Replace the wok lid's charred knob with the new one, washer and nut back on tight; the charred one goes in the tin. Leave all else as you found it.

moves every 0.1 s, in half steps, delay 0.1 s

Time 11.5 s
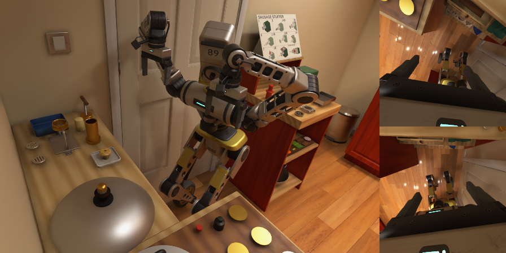C532 R476598488500600500423500563110e461569553 L538607434500600500422500563110e605577447

hold
R500496500 L500496500
R500488500e500488500 L500488500e500488500
R500478500e500476500 L500478500e500476500
R500468500e500466500 L500468500e502466500
R500458500e500460500 L500458500e500460500
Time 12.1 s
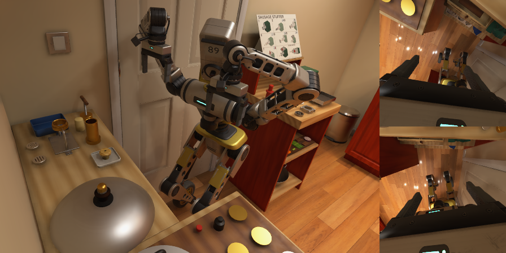C532 R476594488500600500423500563110e461566553 L538603434500600500422500563110e604574447

R500448500e502456498 L500448500e496454502
R500450500e502458498 L500450500e498456502
R500456500e500460498 L500456500e500458500
R500460500e500460500 L500460500e500460500
R500460500e500460500 L500460500e500460500
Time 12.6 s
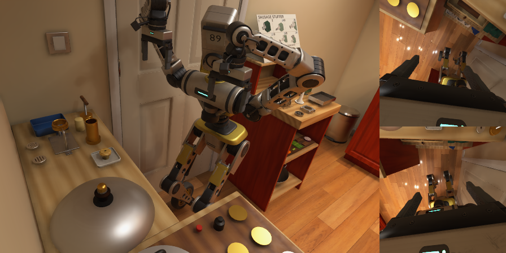C532 R476581488500600500423500563110e462555553 L538590434500600500422500563110e604563448

R500462500e500460500 L500462500e500460500
R500460500e500460500 L500460500e500460500
R500462500e500460500 L500462500e500460500
R500460500e500460500 L500460500e500460500
R500460500e500460500 L500460500e500460500
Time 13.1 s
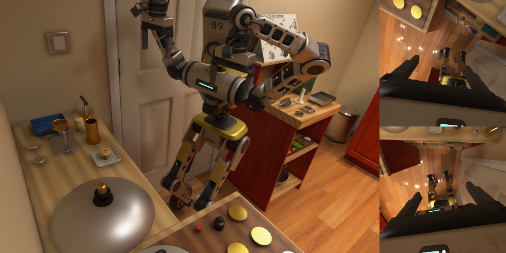C532 R476570488500600500423500563110e462544553 L538580434500600500422500563110e604552448

R500460500e500460500 L500460500e500460500
R500460500e500460500 L500462500e500460500
R500462500e500460500 L500462500e500460500
R500460500e500460500 L500460500e500460500
R500460500e500460500 L500460500e500460500
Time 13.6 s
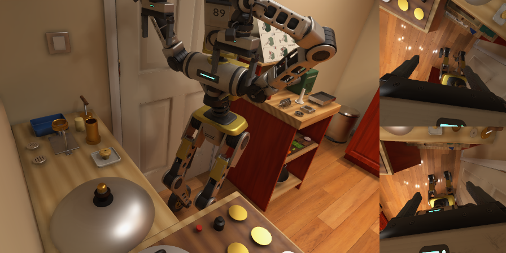C532 R476559488500600500423500563110e462533553 L538569434500600500422500563110e604541448

R500460500e500460500 L500460500e500460500
R500466500e498460502 L500466500e502462498
R500476500e496462504 L500476500e504466496
R500488500e496478502 L500486500e504480498
R500496500 L500496500
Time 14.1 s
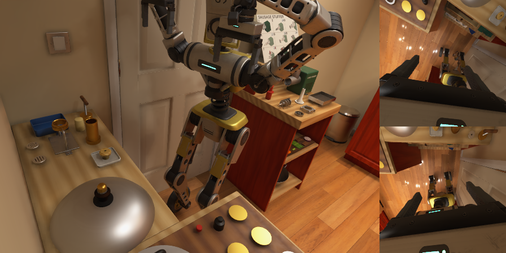C532 R476550488500600500423500563110e461522553 L538560434500600500422500563110e605530447

hold
hold
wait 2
B500500504
B500500512
B500500521
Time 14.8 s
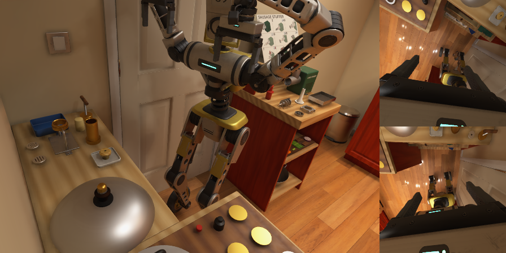C532 R476550487500600500422500563110e461521553 L538560434500600500422500563110e605530447

B500500530
B500500538
L502500500 B500500545
R502500498 B500500552
B500500558
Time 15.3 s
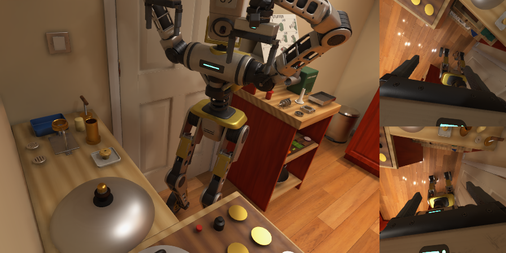C532 R482550479500600500415500553110e459521542 L551560434500600500415500553110e615530455

B500500564
B500500569
B500500573
B500500577
B500500580
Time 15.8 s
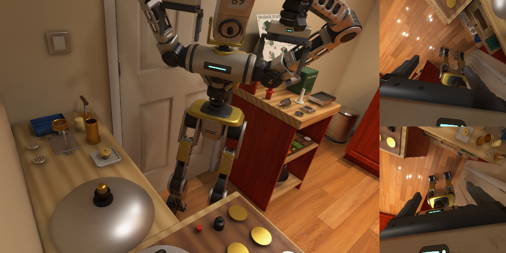C532 R498550464500600500405500531110e460521520 L576560438500600500405500530110e633530474

L502498502 B500500581
B500500581
B500500581
B500500580
B500500578
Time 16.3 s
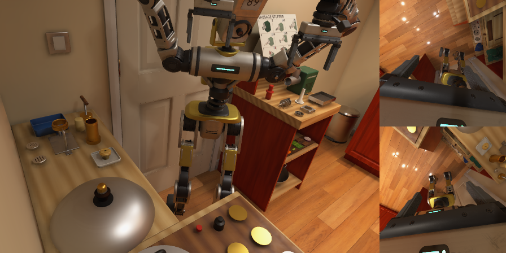C532 R522550453500600500400500500110e469521494 L604559451500600500400500500110e647530503

B500500575
B500500571
B500500566
L498500498 B500500561
B500500555
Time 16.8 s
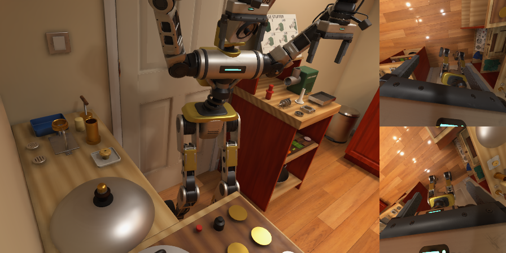C532 R546550449500600500404500472110e483521474 L625559470500600500404500472110e652530532

B500500548
L500500500 B500500540
B500500532
R498500500 B500500524
B500500516
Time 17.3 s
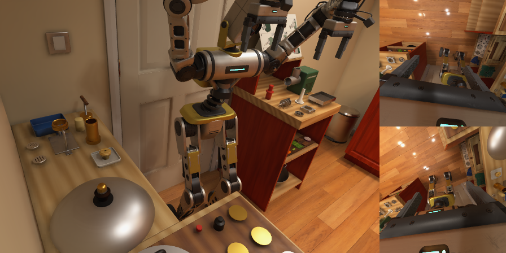C532 R561550450500600500410500456110e495521464 L635559484500600500410500456110e651530550

L498500498
B502500496
R498500498 L500500498 B506500484
B512500471
B517499459
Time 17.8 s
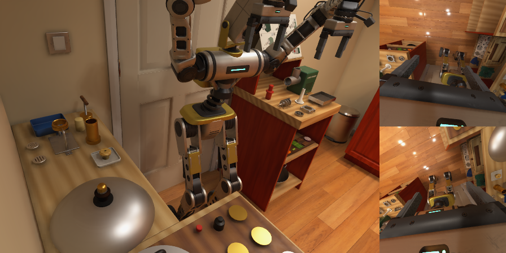C532 R561550450500600500410500455110e495521463 L636559484500600500411500455110e651529550

L500500496 B522499448
R498500498 B525499439
L498500498 B528498433
B530498428
B531498425
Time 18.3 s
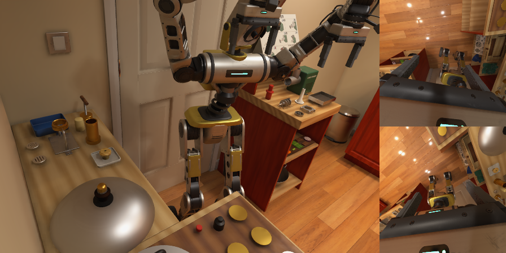C532 R548550437500600500403500475110e486521464 L628559456500600500403500474110e656529517

B531498425
B530498428
B527498433
B524498440
B521499449
